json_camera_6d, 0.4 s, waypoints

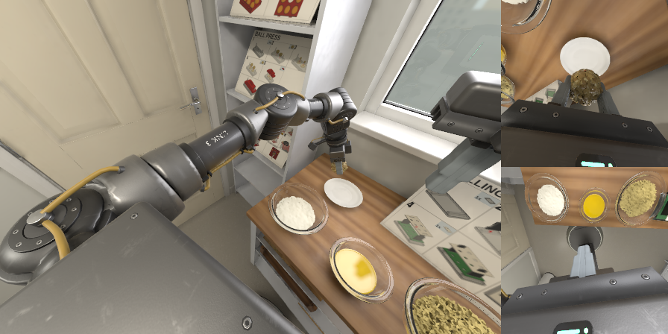R 253 20 223, 0 70 71, 82 41 -40, 0. L 360 0 676, 38 74 56, 34 -67 66, 44. Base. Head 34 46. Camera 644, 0 -70 -72
{"right": {"position": [0.253, 0.020, 0.223], "rotation": [0.568, -0.588, 0.576, 0.823, 0.407, -0.396], "gripper": 0.000}, "left": {"position": [0.360, 0.000, 0.676], "rotation": [-0.860, 0.062, 0.507, 0.338, -0.675, 0.656], "gripper": 0.044}, "base": [0.000, 0.000, 0.000], "head": [0.601, 0.797]}

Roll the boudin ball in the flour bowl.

{"right": {"position": [0.254, 0.019, 0.223], "rotation": [0.568, -0.587, 0.576, 0.823, 0.407, -0.396], "gripper": 0.000}, "left": {"position": [0.360, 0.001, 0.676], "rotation": [-0.860, 0.062, 0.506, 0.338, -0.674, 0.657], "gripper": 0.044}, "base": [0.000, 0.000, 0.000], "head": [0.599, 0.796]}
